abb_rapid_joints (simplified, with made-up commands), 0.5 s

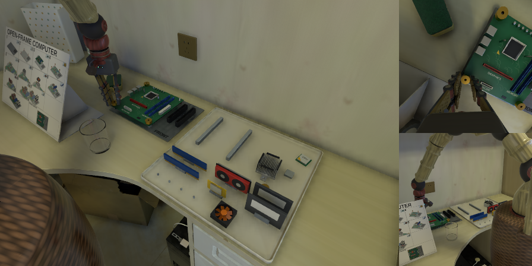R joints -12 40 34 72 1 33 1, 654 139 831, 0 0 -100, 18 -98 0, 23. Torso joints 313. Base. Camera -2 -407 1379, 70 21 -68, 29 -96 0
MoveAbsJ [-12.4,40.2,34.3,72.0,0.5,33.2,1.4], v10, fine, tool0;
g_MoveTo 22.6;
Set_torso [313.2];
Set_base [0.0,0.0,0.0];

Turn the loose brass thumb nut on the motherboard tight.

MoveAbsJ [-12.3,40.1,34.3,72.2,0.6,33.2,23.8], v10, fine, tool0;
g_MoveTo 37.6;
